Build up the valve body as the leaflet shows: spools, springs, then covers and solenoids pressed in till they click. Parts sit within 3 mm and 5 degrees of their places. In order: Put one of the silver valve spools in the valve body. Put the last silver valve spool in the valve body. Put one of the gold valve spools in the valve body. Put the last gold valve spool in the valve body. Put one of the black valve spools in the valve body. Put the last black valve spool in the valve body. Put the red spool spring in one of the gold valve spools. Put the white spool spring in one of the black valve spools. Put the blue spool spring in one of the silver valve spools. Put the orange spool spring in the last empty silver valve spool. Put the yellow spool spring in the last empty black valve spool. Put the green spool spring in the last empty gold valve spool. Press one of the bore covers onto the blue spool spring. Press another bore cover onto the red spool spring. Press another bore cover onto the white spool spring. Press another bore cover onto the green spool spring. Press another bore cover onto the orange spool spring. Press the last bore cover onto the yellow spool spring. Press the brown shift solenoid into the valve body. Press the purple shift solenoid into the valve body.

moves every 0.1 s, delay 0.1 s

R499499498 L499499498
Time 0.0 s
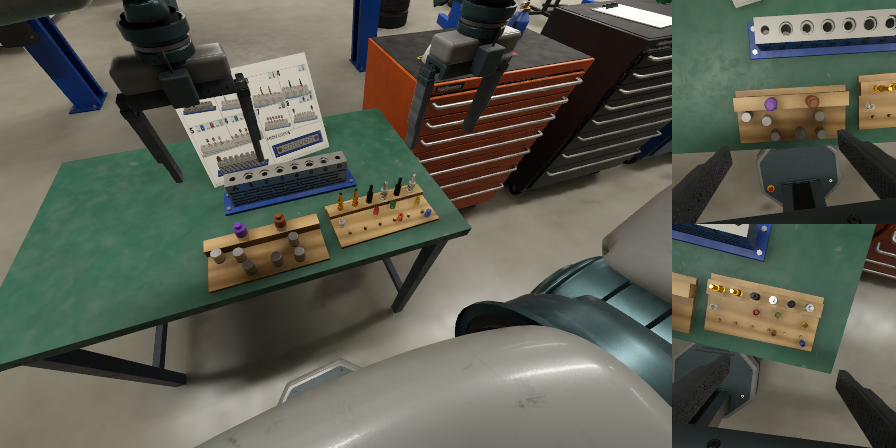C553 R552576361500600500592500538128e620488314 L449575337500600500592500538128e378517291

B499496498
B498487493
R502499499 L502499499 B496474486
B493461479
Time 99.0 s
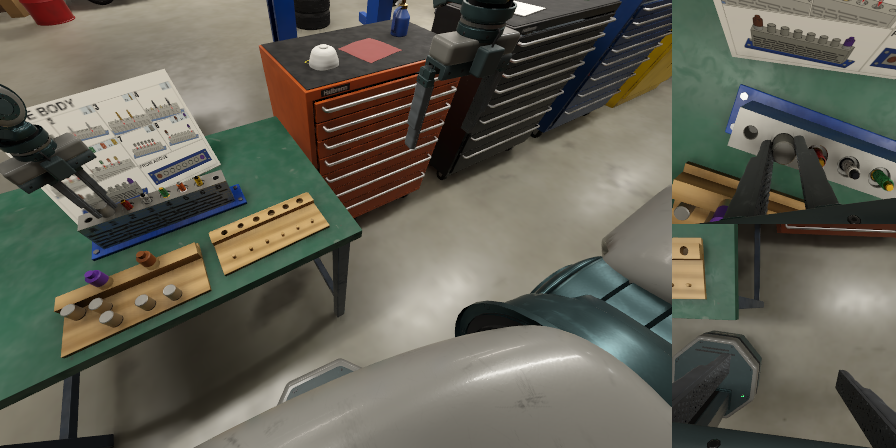C553 R552577362500600500592500538128e620488315 L358619349499600500554500584027e348548265

L500507499
L500503499
L500500499
L500497499
L500496499
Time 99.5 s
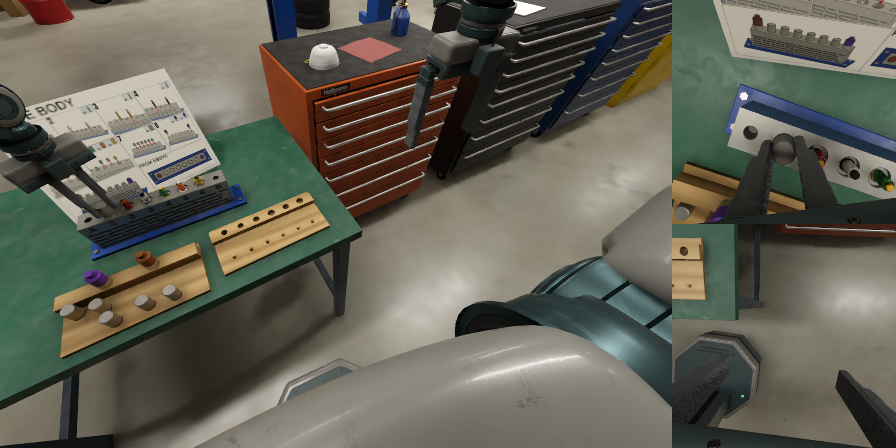C553 R552576362500600500592500538128e620488314 L358619349500600500554500584026e348548264

hold
hold
L500496499500500500512
hold
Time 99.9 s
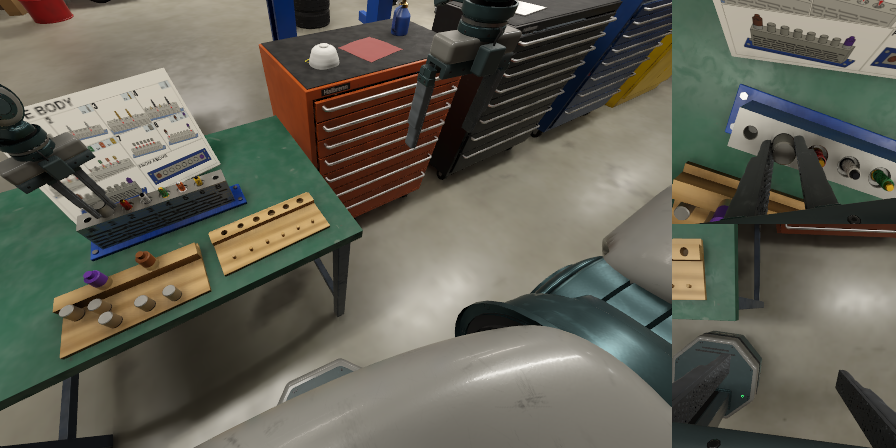C553 R553576361500600500592500538128e621488313 L358619348500600500554500584026e348548263

hold
hold
hold
hold
hold
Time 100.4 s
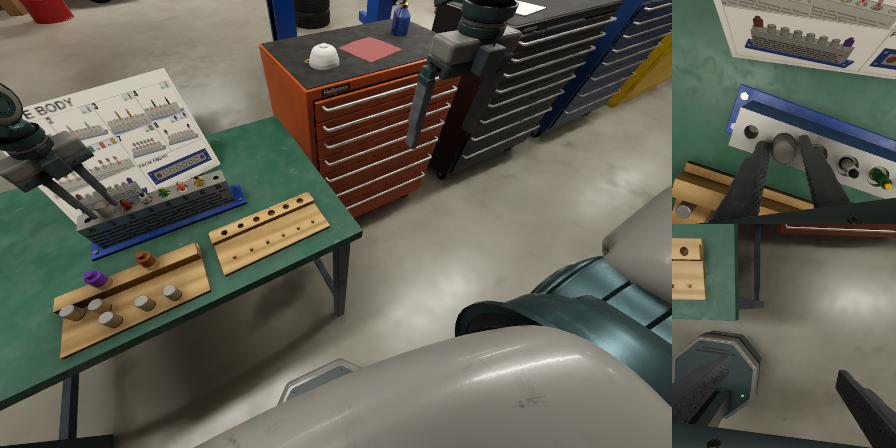C553 R553576361500600500592500538128e621488313 L358618349500600500554500584038e349547264

hold
L501500499
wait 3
L501487499
L502476495
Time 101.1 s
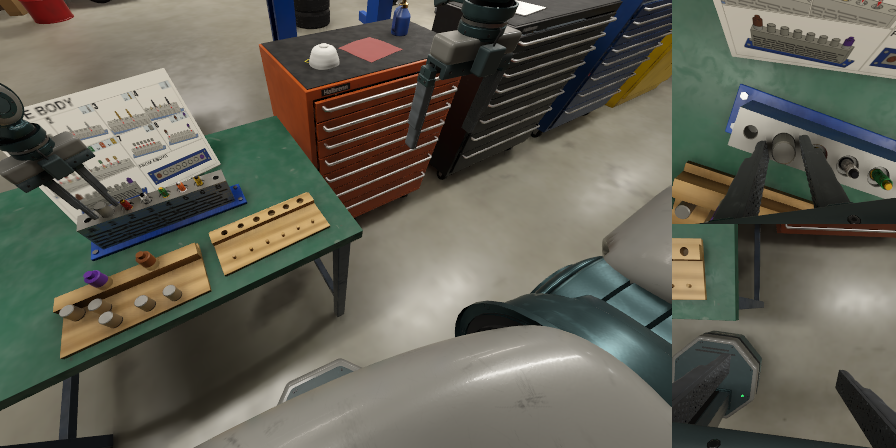C553 R553576361500600500592500538128e621488314 L358619349500600500554500584038e349547264

L509467481
L518466464
L525470451e484485463
L529476444e484488460
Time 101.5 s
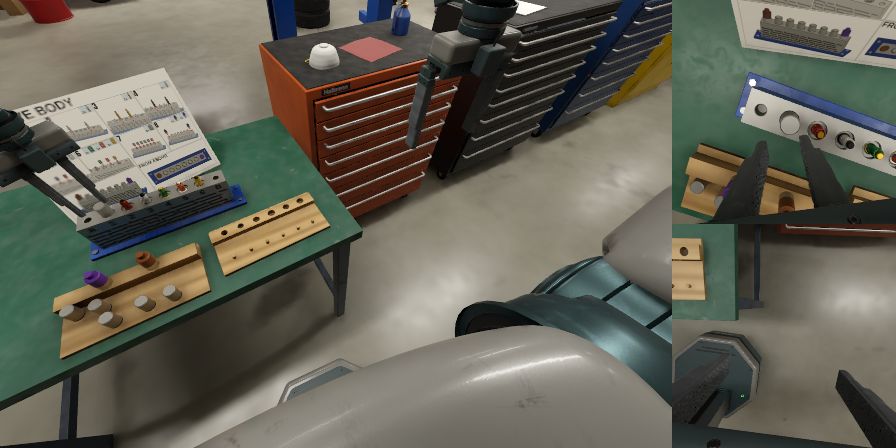C554 R553576361500600500592500538128e621488313 L362608341500600500554500584038e346543259

L530485439e485493459
L529493437e486499458
L524504436e487504456
L518514437e488507454
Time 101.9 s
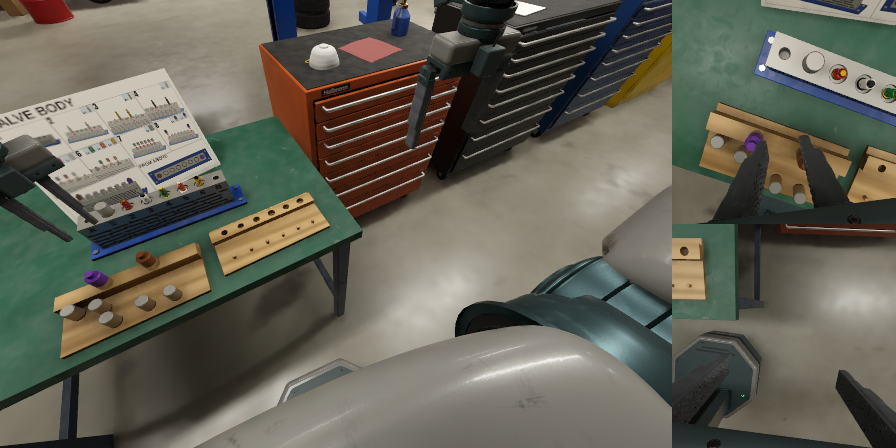C553 R553576361500600500592500538128e620488314 L372603321499600501554500584038e340540244

L508528442
L498539449
L490548461
L486549473
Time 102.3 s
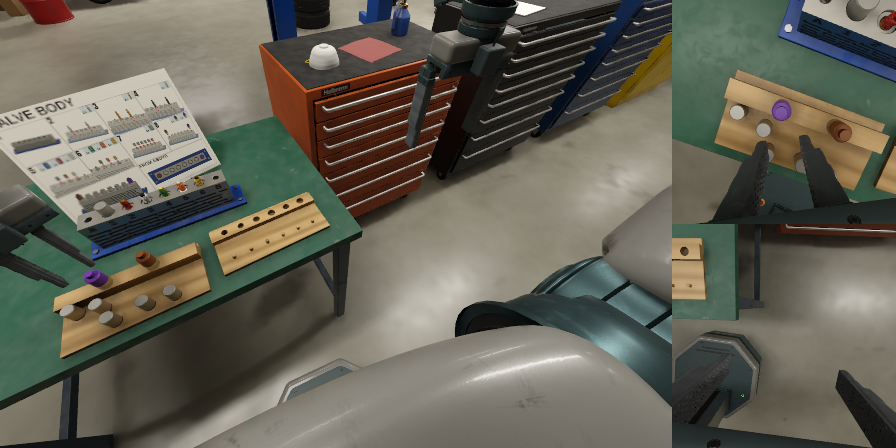C553 R553576361500600500592500538128e620488314 L375611304499600501554500584038e336544227

L487542484
L491531491
L495517496
L498507498
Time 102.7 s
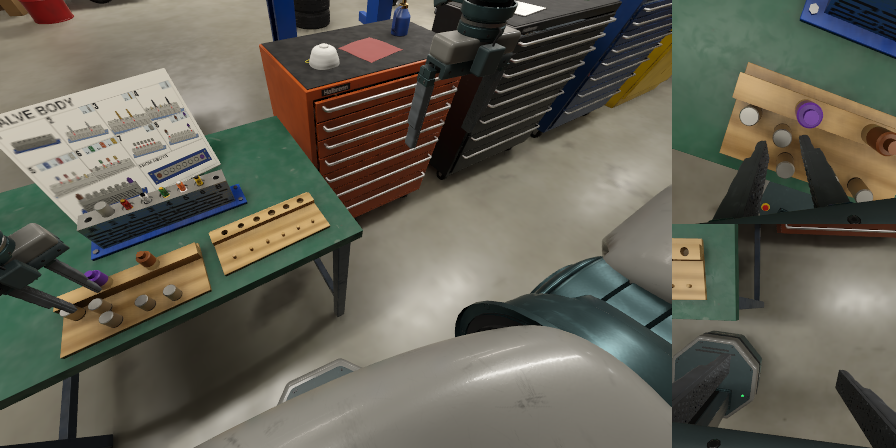C553 R553576361500600500592500538128e621488314 L370628296500600500554500584038e336550219

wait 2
L501499499
L501500499
L501505499
L501511500
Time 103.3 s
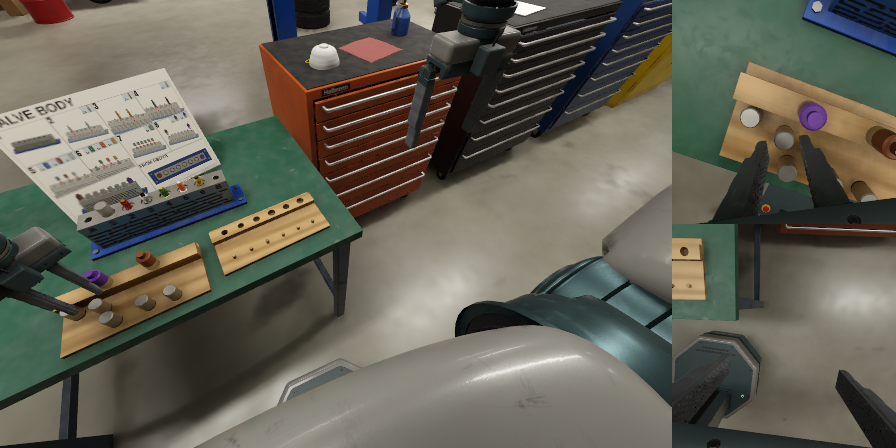C553 R553576361500600500592500538128e620488314 L370629296500600500554500584038e335551219

L500518500
L500521499
L500520499
L501515499
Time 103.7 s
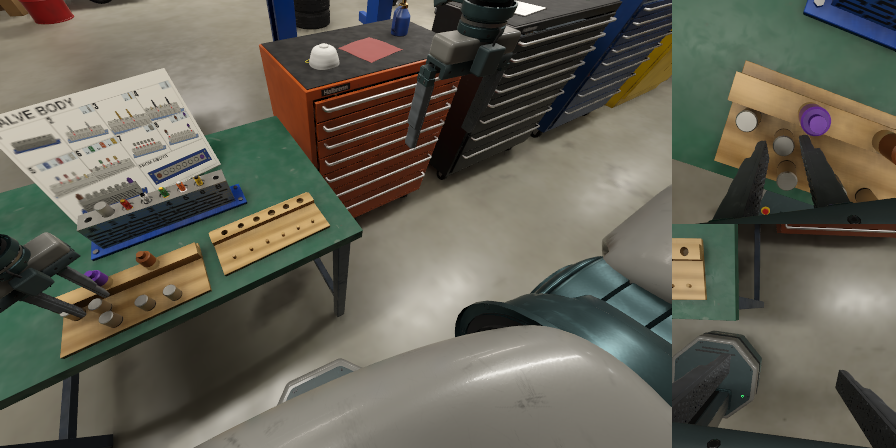C553 R553576361500600500592500538128e620488314 L370633296500600500554500584038e335553220

L501509499
hold
hold
L500499499500500500462
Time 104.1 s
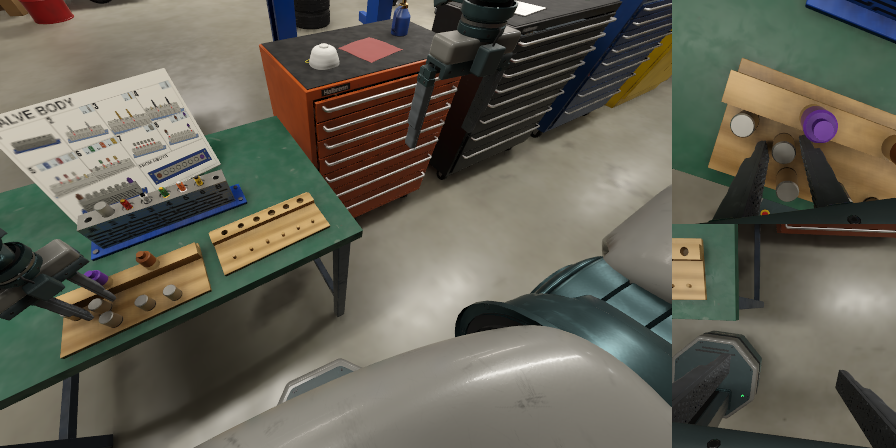C553 R553576361500600500592500538128e620488314 L370639296500600500554500584038e336555220

hold
hold
hold
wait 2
L501488499e500493502
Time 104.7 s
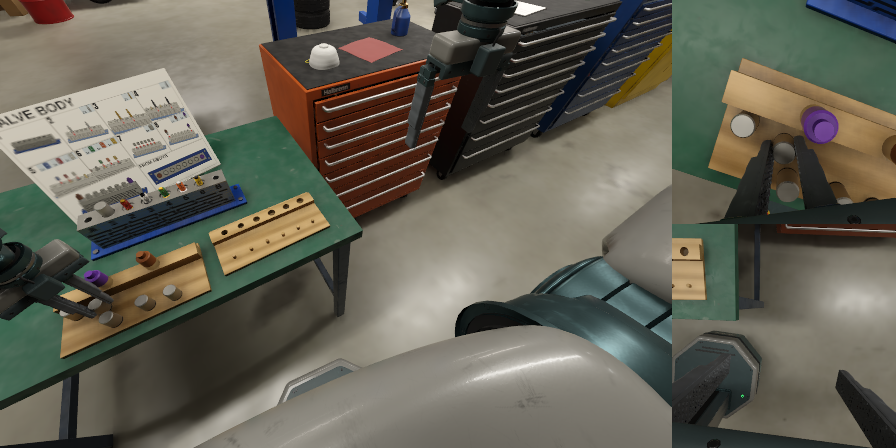C553 R553576361500600500592500538128e620488314 L370639296500600500554500584026e336555220

L501474500
L501455502500498500500
L500443504500496500500
L500438515500495500500
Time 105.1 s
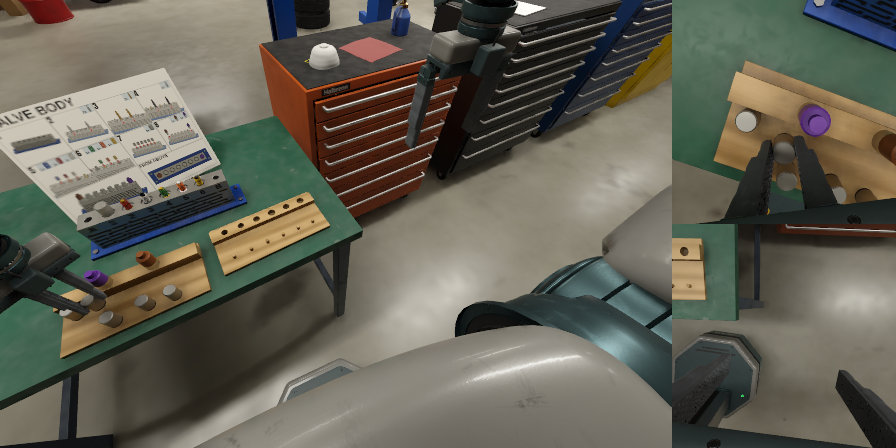C553 R553576361500600500592500538128e620488314 L370631296500600500553500585026e335552219

L500442527499494500500
L499453543499493500500e506478543
L499466555500493500500
L498481563500493500500
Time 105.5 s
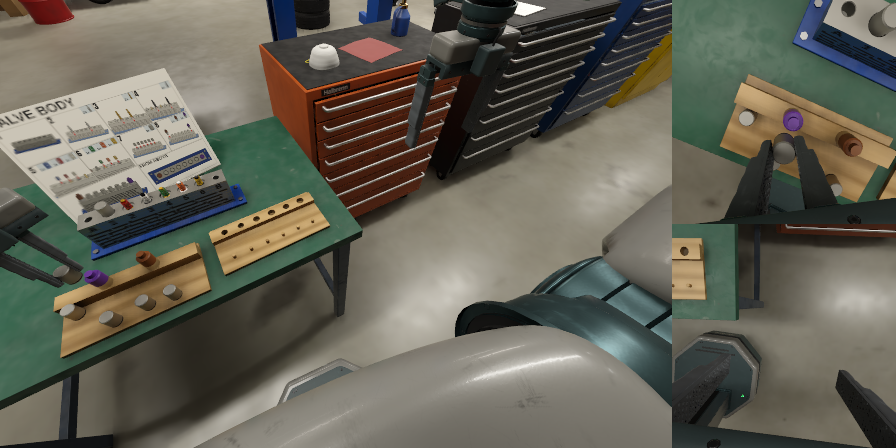C553 R553576362500600500592500538128e620488314 L369611305500600500547500588026e336545227

L499492566501493501500
L498500567501493501500
L498505567501493501500
L498508564501493501500
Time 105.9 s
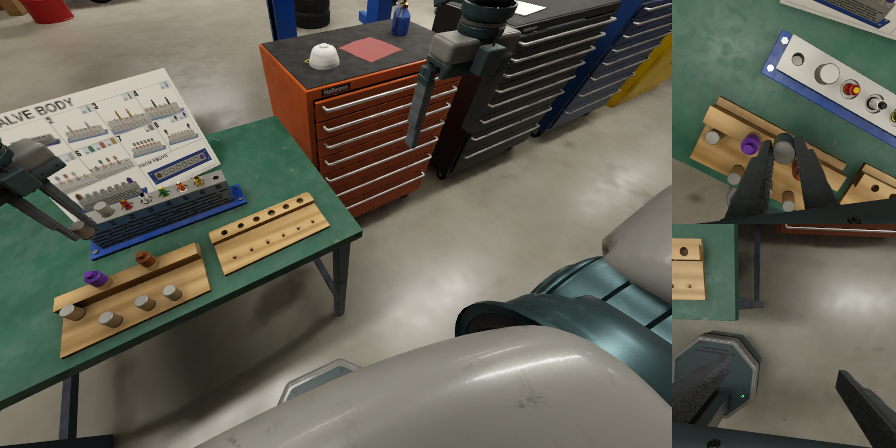C553 R553576361500600500592500538128e620488314 L369607328501600499539501592026e342542247

L498508559501493501500e526502553
L498507547502495501500e522501541
L498504534502496501500
L499502519
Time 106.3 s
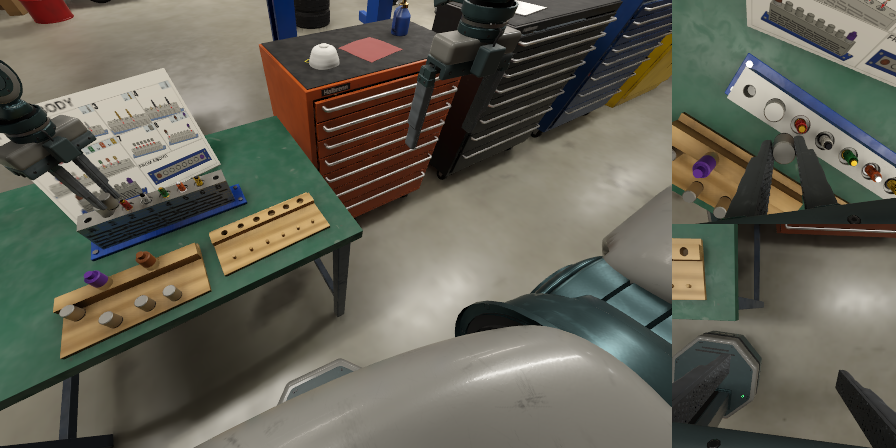C554 R553576361500600500592500538128e620488313 L368610349501600499532501595026e350542266

hold
hold
hold
L499504499
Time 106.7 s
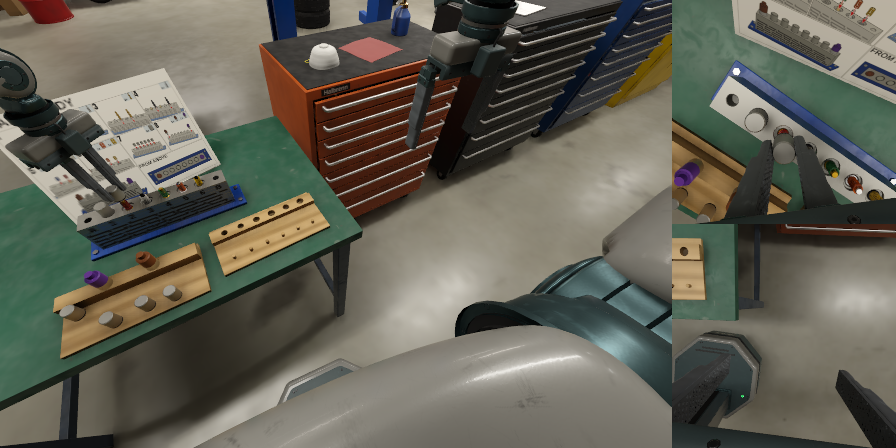C553 R553576361500600500592500538128e621488313 L368610354500600500530500595026e352542270

L499509499
L499516499
L499520499
L500520498
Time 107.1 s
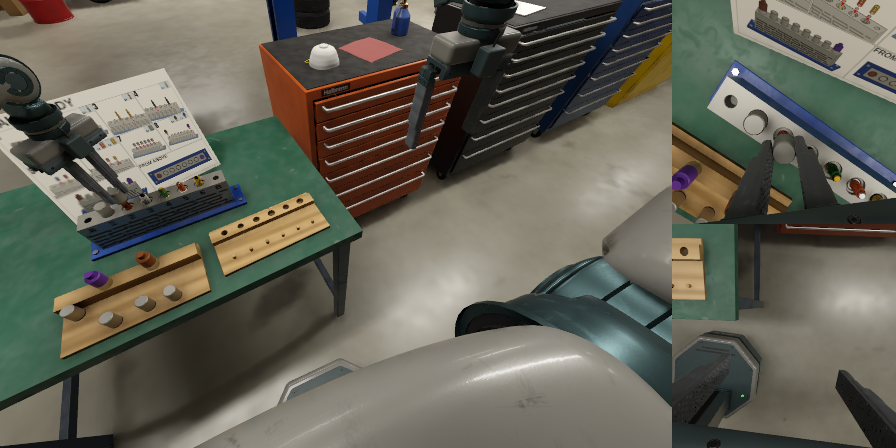C553 R553577361500600500592500538128e620488314 L368613354500600500530500595026e352544270

L500517498
L500514499
L500513499
L500513499
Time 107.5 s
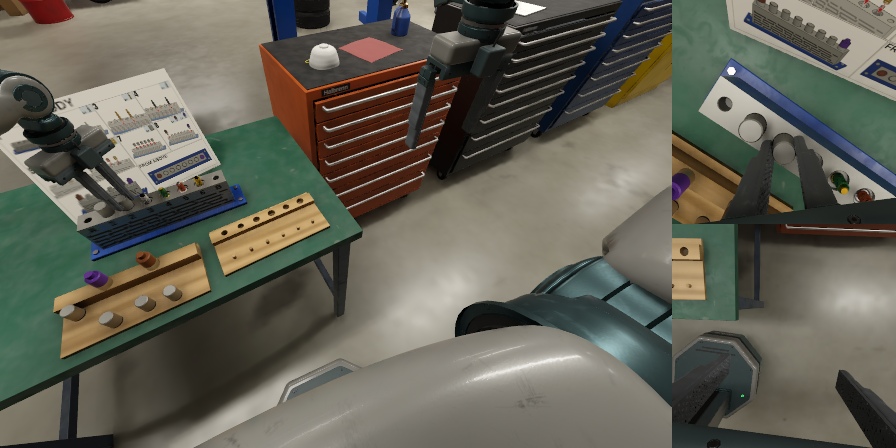C553 R553576361500600500592500538128e620488314 L368619354500600500530500595026e352547270

hold
hold
hold
hold
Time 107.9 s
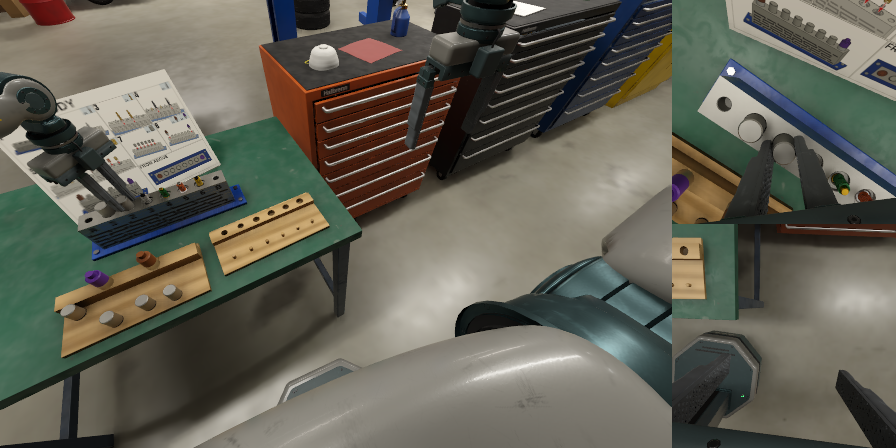C553 R552577362500600500592500538128e620488315 L367619355500600500530500595026e352548271

L500506499
L500502499
L500499499
L500496499
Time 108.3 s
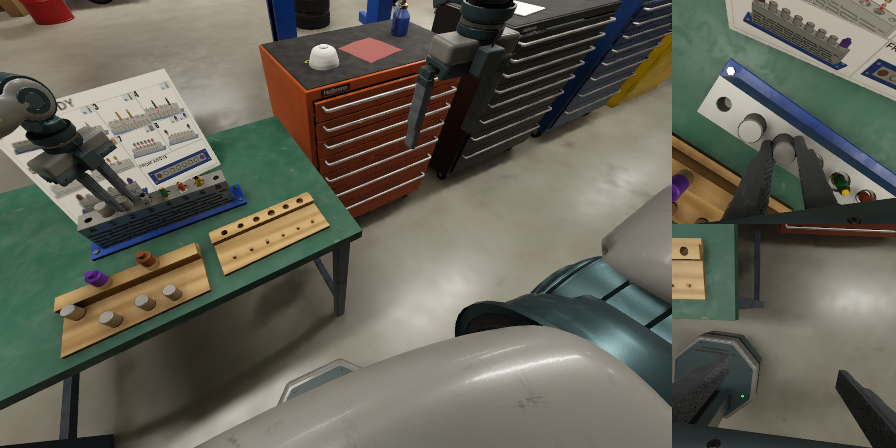C553 R552577362500600500592500538128e620488314 L367620354500600500530500595026e352548271

hold
hold
L500496499500500500512
hold
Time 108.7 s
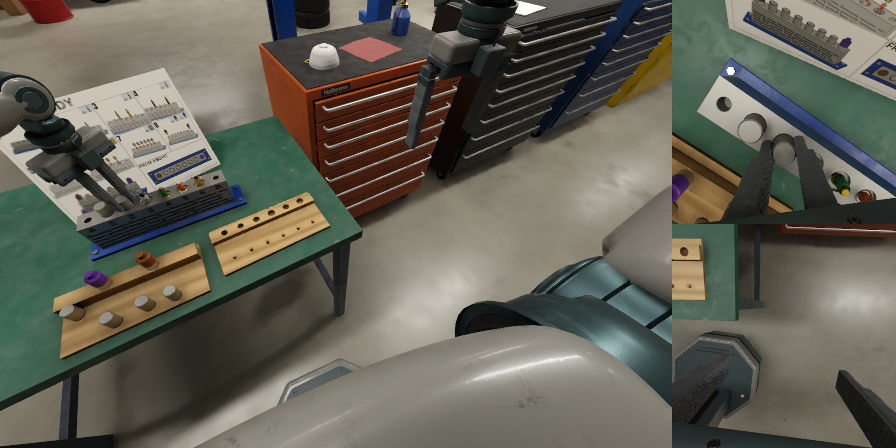C554 R553576361500600500592500538128e621488313 L368619354500600500530500595027e352547270

L500497499
hold
hold
hold
L500489499
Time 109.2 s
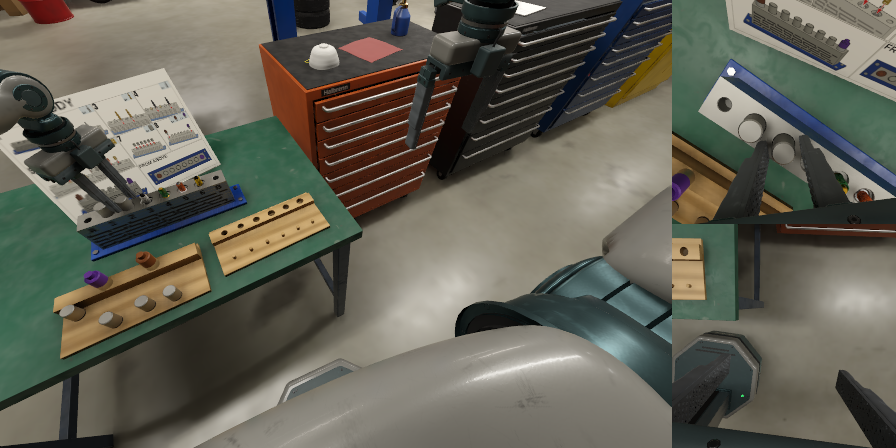C553 R553576361500600500592500538128e621488313 L368619354500600500530500595038e352547270

L502478496
L507468485
L513468469
L520479455
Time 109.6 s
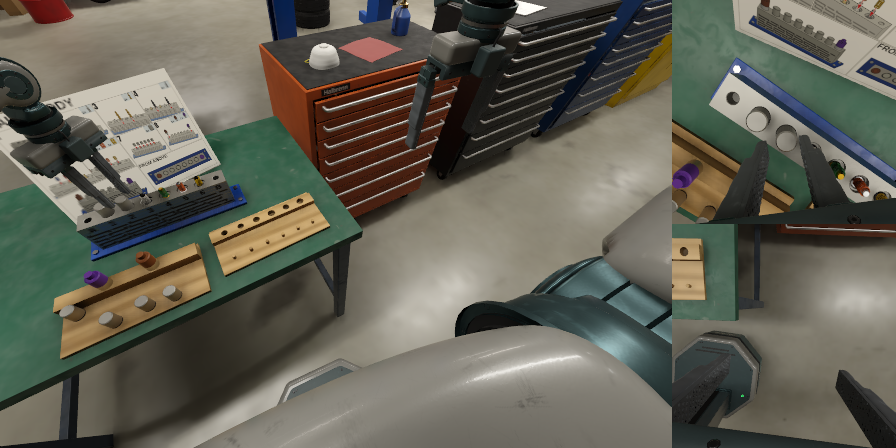C554 R553577361500600500592500538128e621488313 L369613353500600500530500595038e352544268

L524493445
L526505442e482502463
L527512441e484503464
L527518442
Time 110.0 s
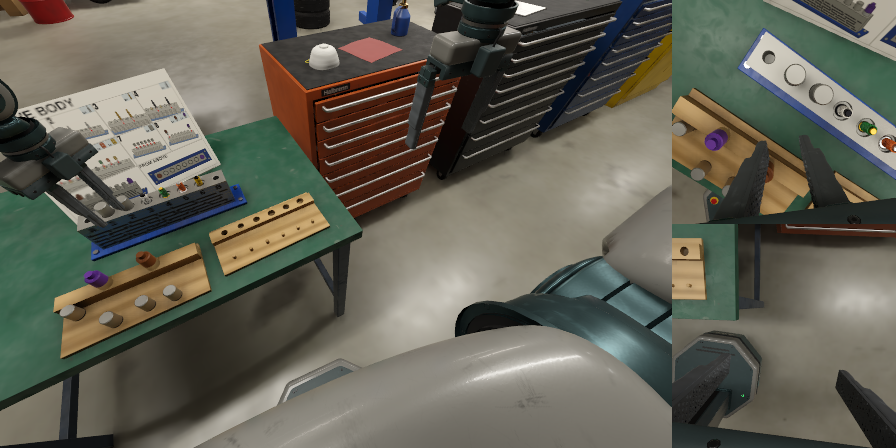C553 R553576361500600500592500538128e621488314 L377609334499600501530499595038e345542256

L527522442
L526525443
L525527444
L523528449
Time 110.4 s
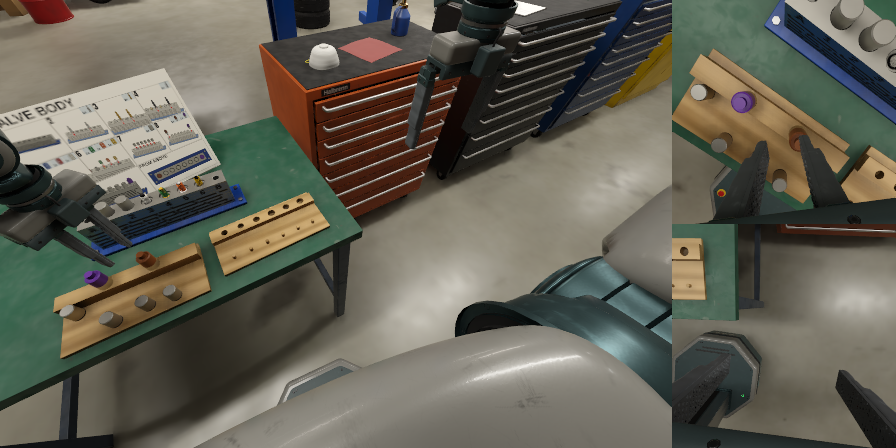C553 R553576361500600500592500538128e620488314 L386617314499600501530499595038e340545244

L521529456e496512482
L515526467
L510521478
L505513488
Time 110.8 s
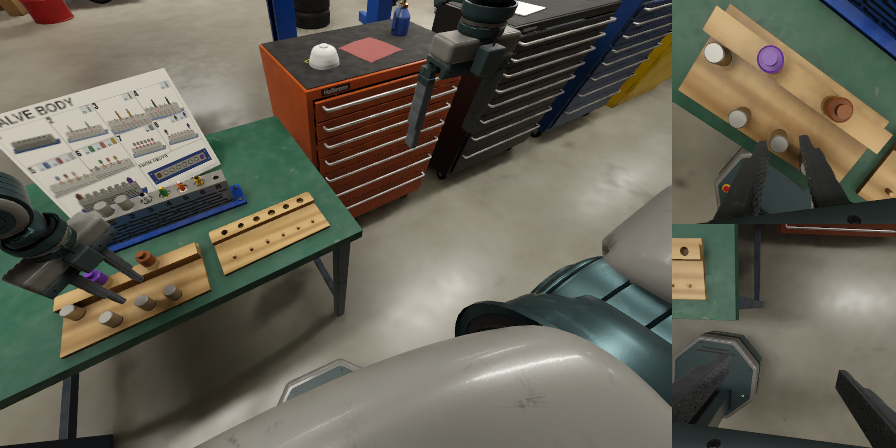C553 R553576361500600500592500538128e620488314 L393626300500600501530500595038e338549236

hold
hold
L501499499
hold
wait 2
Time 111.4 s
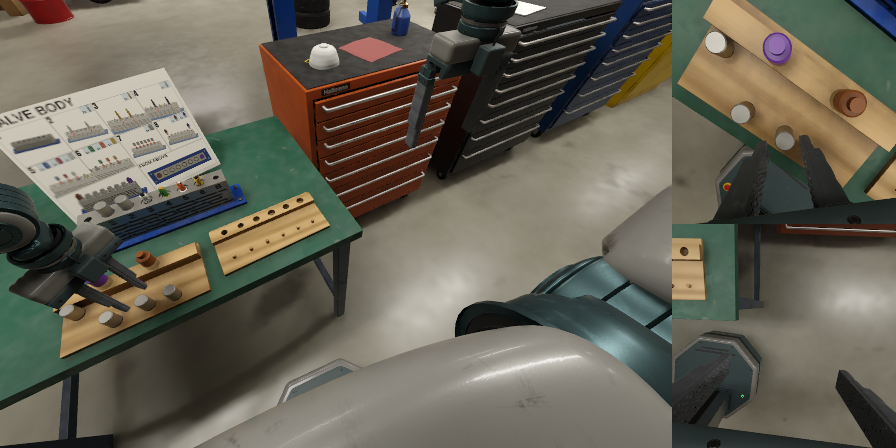C553 R553576361500600500592500538128e620488314 L393629298500600500530500595038e337551235

L501506500
L501512500
L501519499
L500521499
L500520499
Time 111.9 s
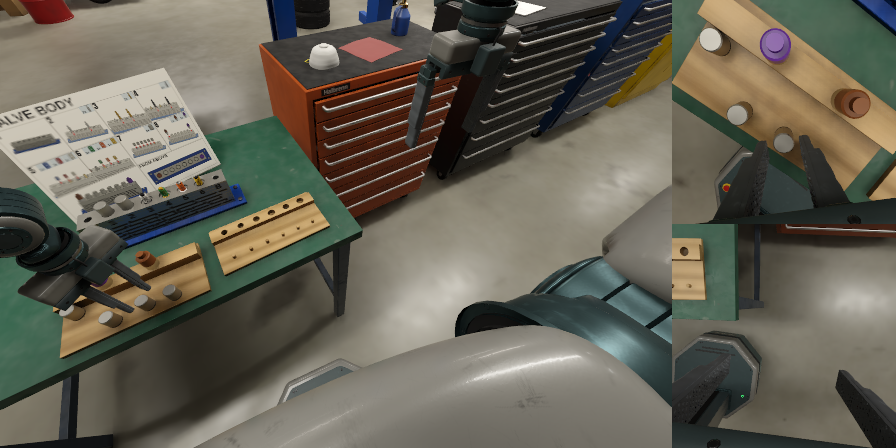C553 R553576361500600500592500538128e620488314 L394632298500600500530500595038e338553235

L500516499
L500509499
hold
L500500499
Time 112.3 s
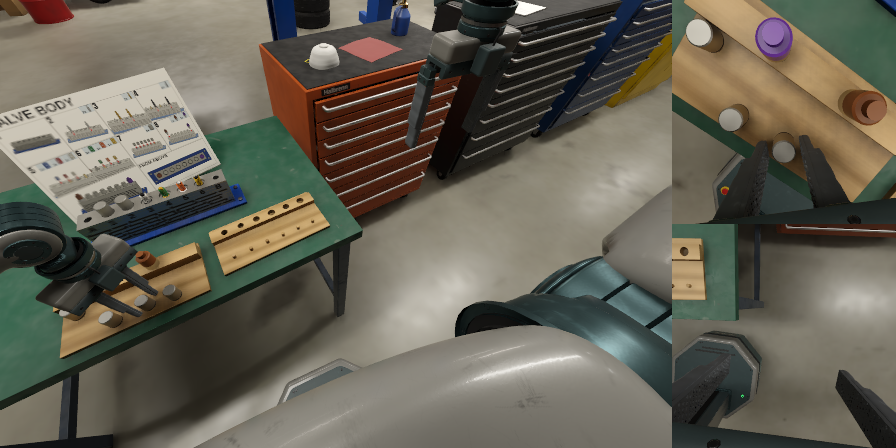C553 R553576361500600500592500538128e620488314 L394638298500600500530500595038e338556236

L500499499500500500462
hold
hold
hold
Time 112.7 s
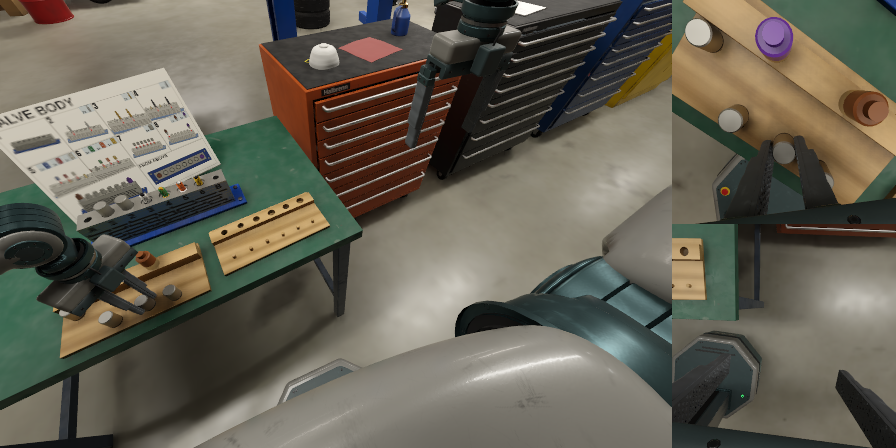C553 R553576361500600500592500538128e620488314 L394639298500600500530500595026e338556236

hold
hold
L500488499
L500475501
L498459510
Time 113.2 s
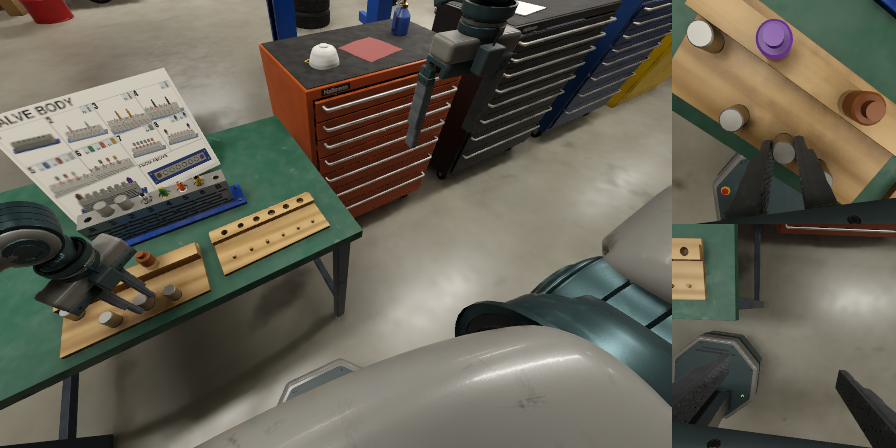C553 R553576361500600500592500538128e620488314 L394638298500600500530500595026e338555236

Re499500502 L495450519e503474512
L492448533
L488452543
L487460552
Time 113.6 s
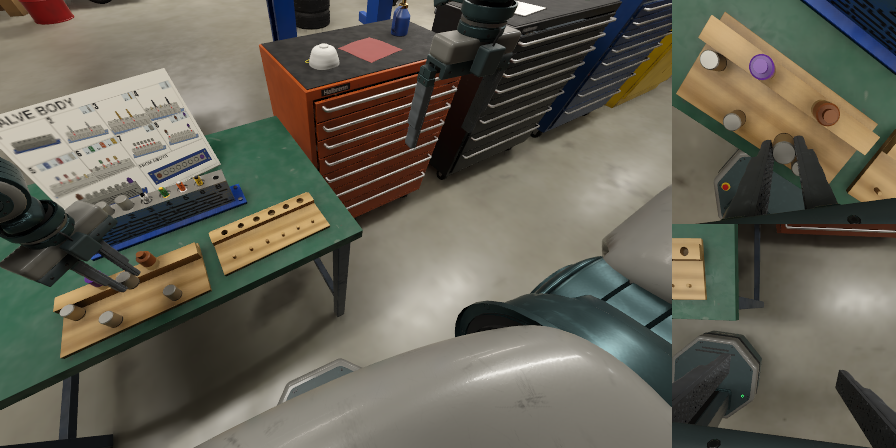C553 R553576361500600500592500538128e620488314 L392622304500600500530500595026e338548239

L485467557
L484474560
L483480562e519489544
L483487564e521491544
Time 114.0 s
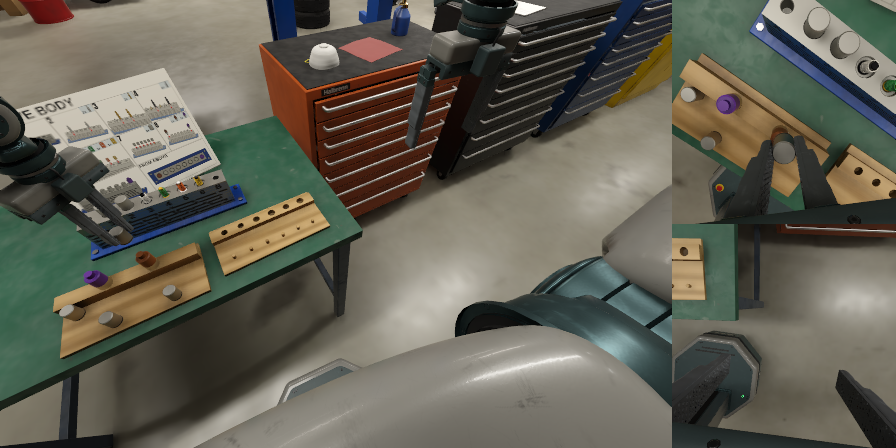C553 R553576361500600500592500538128e620488314 L386609326501600499530501595026e343542251

L483492564
L483499561
L484505556
L487509544
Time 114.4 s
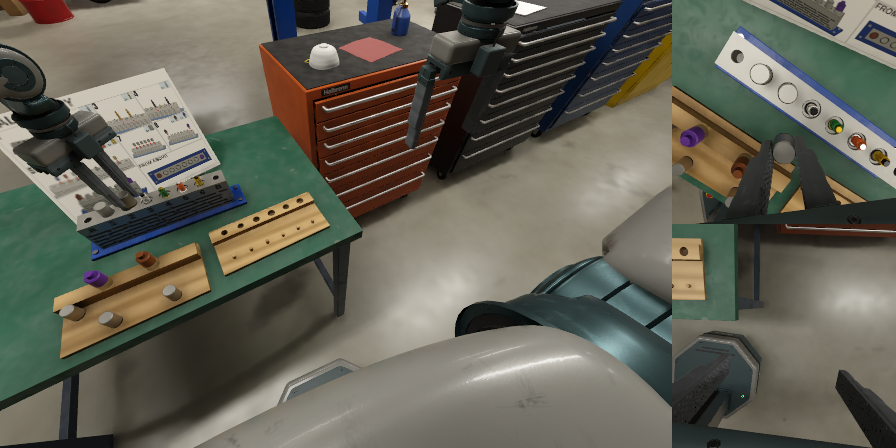C553 R553576361500600500592500538128e620488314 L380607349501600499530501595026e351540267

L491511530
L495508516
hold
hold
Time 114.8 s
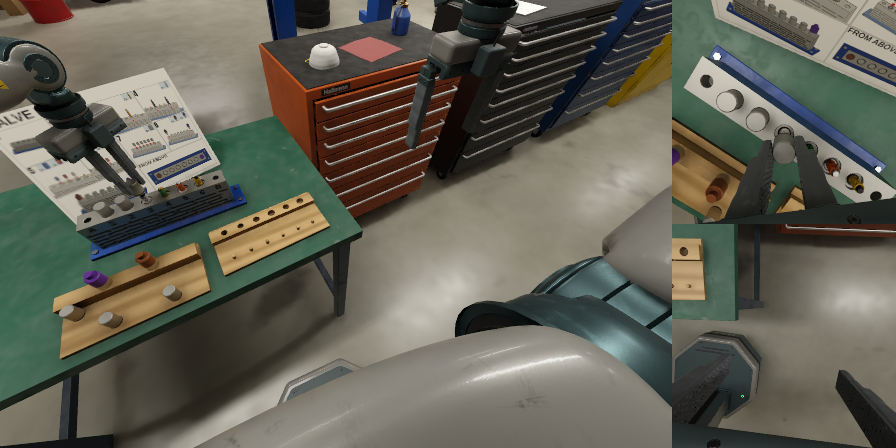C554 R553576361500600500592500538128e621488313 L378610359500600499530500595026e357542276

hold
hold
L499505498
L499510498
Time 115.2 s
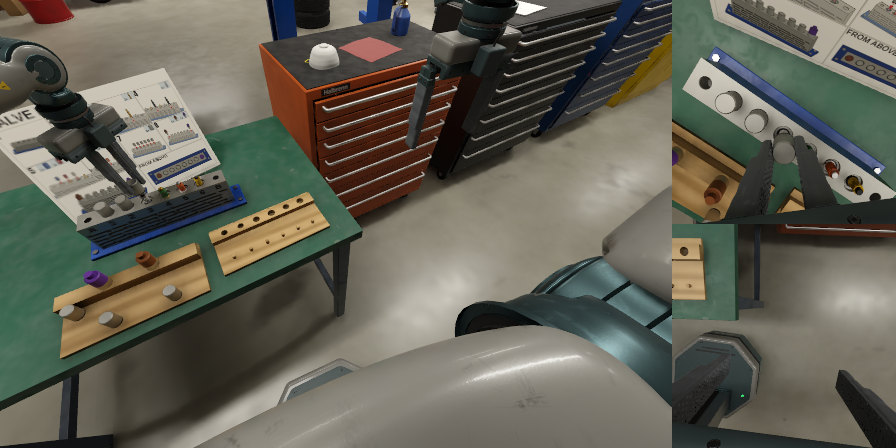C553 R553576361500600500592500538128e621488313 L377610359500600500530500595026e357542276

L500516498
L500519498
L500519498
L500517499
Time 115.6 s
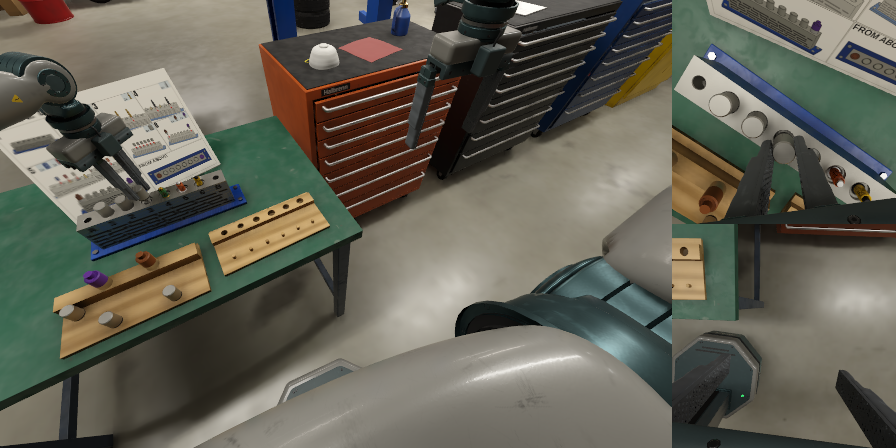C553 R553576361500600500592500538128e621488313 L377615359500600500530500595026e357545276

L500514499
L500513499
L500512499
hold
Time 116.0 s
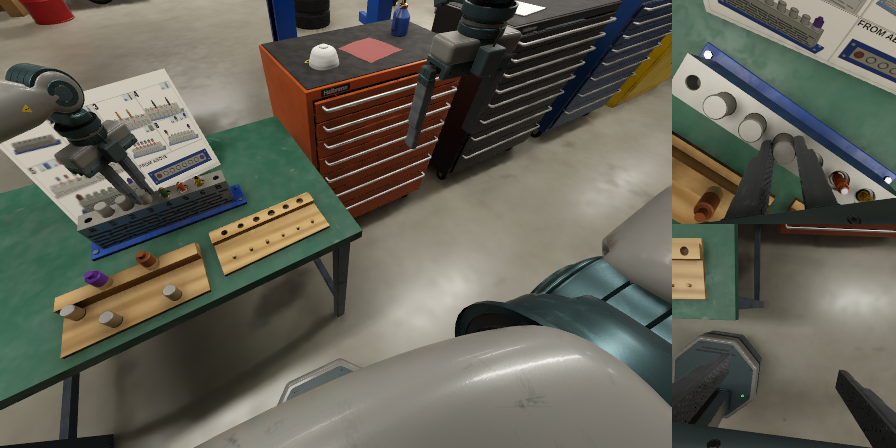C553 R553576361500600500592500538128e620488314 L377619360500600500530500595026e356547277

hold
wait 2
L499508499
L499504499
L500500499
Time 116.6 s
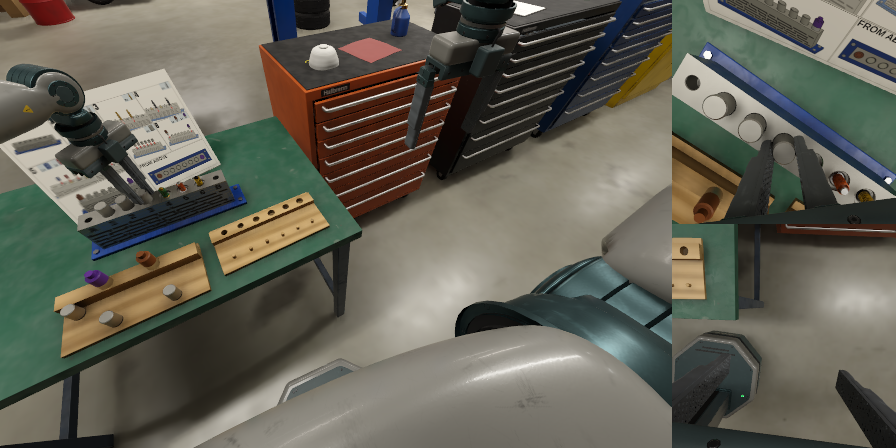C553 R552577362500600500592500538128e620488315 L377619360500600500530500595026e356548277

L500497499
L500496499
hold
hold
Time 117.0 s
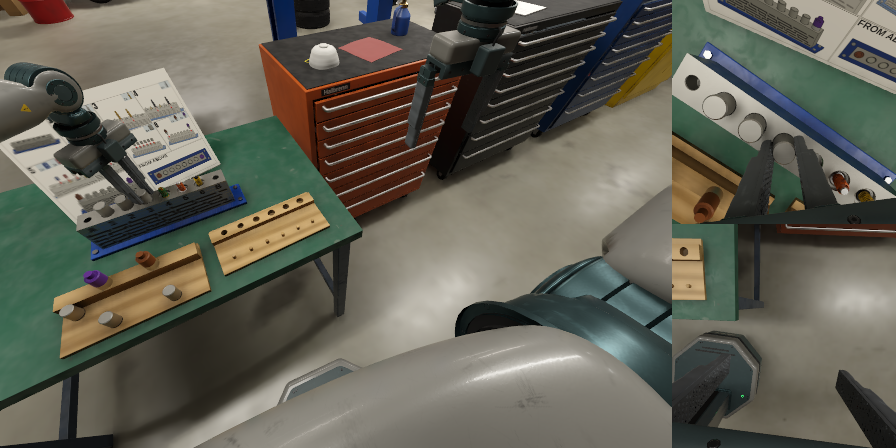C553 R553576361500600500592500538128e620488314 L377619359500600500530500595026e357547276

L500496499500500500513
hold
hold
hold
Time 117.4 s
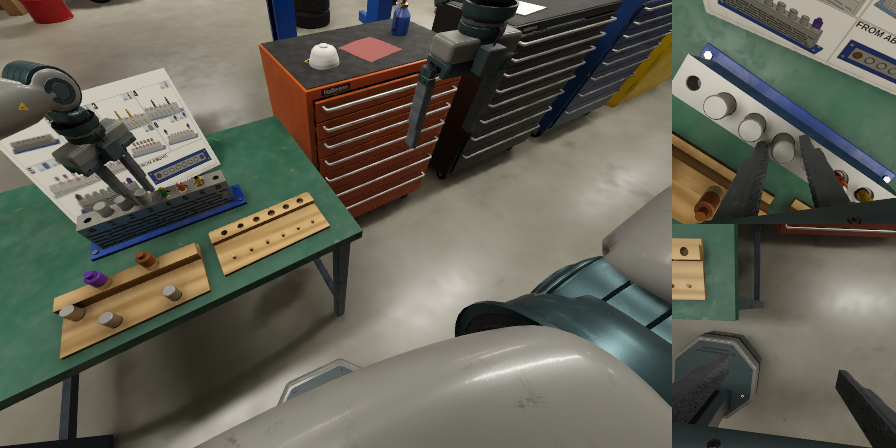C554 R553576361500600500592500538128e621488313 L377618359500600500530500595039e357547276

hold
hold
L500489498
L501479496
L507471485
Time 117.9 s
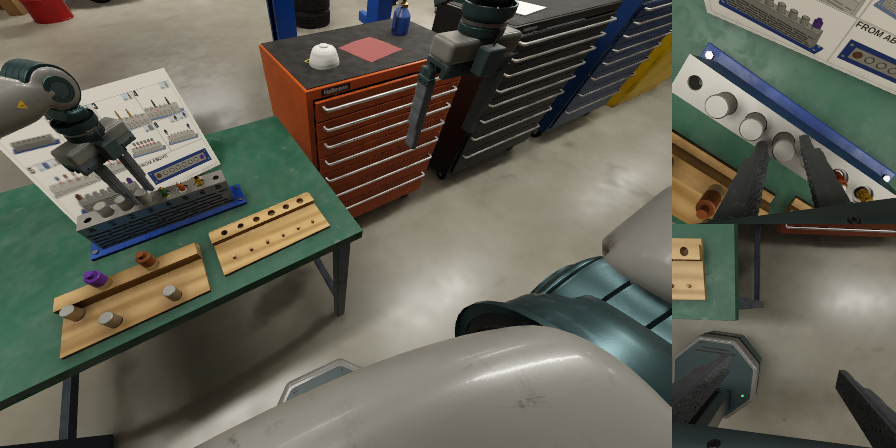C554 R553576361500600500592500538128e621488313 L378616359500600500530500595039e357547276

L515473470
L522485457e483489473
L526500448
L528513445
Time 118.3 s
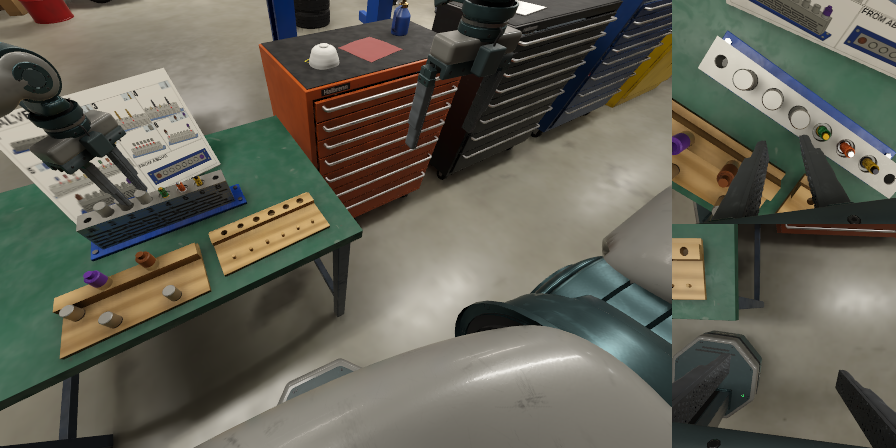C553 R553576361500600500592500538128e621488313 L383609349500600501530499595039e353542270

L529520444
L529524445
L528525446
L528526446
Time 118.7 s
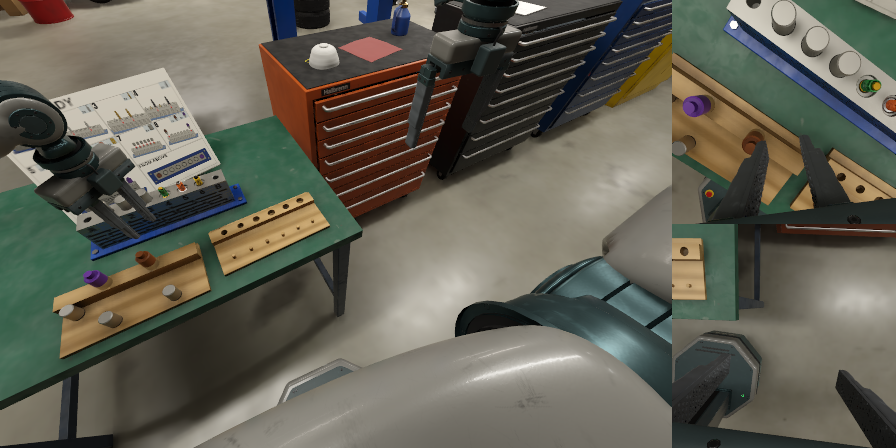C553 R553576361500600500592500538128e621488314 L391614333499600501530499595039e347544260

L528526447e491513481
L526524449e493512484
L524521454e494509487
L519517464
